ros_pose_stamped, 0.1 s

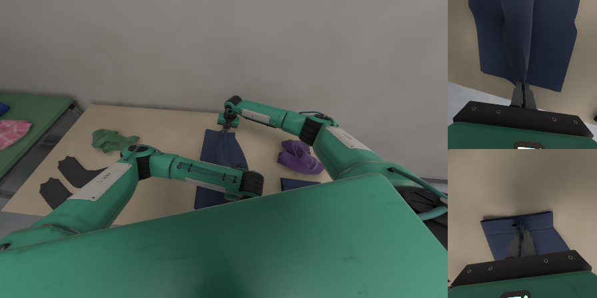R 677 -131 852, 5 20 -98, -29 -93 -21, 7. L 265 -83 904, 6 20 -98, -29 -93 -21, 4. Base. Head -11 57. Camera 124 -15 1547, 53 -11 -84, -20 -98 0
right_pose: {position: {x: 0.6771, y: -0.1311, z: 0.8524}, orientation: {x: -0.983, y: 0.149, z: -0.011, w: 0.103}}
right_gripper: {position: 0.0067}
left_pose: {position: {x: 0.2651, y: -0.0833, z: 0.9036}, orientation: {x: -0.983, y: 0.151, z: -0.015, w: 0.104}}
left_gripper: {position: 0.0039}
base: {forward: 0.0000, left: 0.0000, turn_left: 0.000}
head: {pan: -0.200, tilt: 1.001}

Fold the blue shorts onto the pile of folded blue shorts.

right_pose: {position: {x: 0.6754, y: -0.1352, z: 0.8460}, orientation: {x: -0.980, y: 0.149, z: -0.016, w: 0.129}}
right_gripper: {position: 0.0077}
left_pose: {position: {x: 0.2592, y: -0.1029, z: 0.8827}, orientation: {x: -0.980, y: 0.155, z: -0.020, w: 0.126}}
left_gripper: {position: 0.0000}
